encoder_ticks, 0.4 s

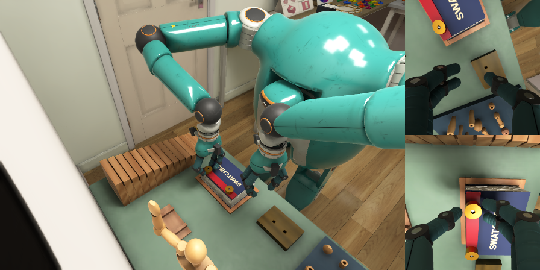R joints 93 51 -91 124 -101 72 90, 342 -97 837, -1 0 -100, -100 -8 1, 29, tips 0 -24 145, 12 22 146, -12 23 146. L joints 125 51 -113 132 -85 54 -110, 312 94 910, -1 1 -100, -88 48 1, 34, tips 0 26 146, 12 -25 147, -12 -25 146. Torso joints 464. Base. Camera 678 306 1472, -45 -58 -68, -78 62 -1
3105,2625,1009,3457,895,2871,3070,29,0,-24,145,12,22,146,-12,23,146,3467,2623,767,3552,1083,2665,794,34,0,26,146,12,-25,147,-12,-25,146,464,0,0,2048

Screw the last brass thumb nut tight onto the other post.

3147,2622,964,3459,907,2833,2516,29,0,-24,145,12,22,146,-12,23,146,3469,2624,768,3553,1084,2666,795,34,0,26,146,12,-26,147,-12,-25,147,463,0,0,2048
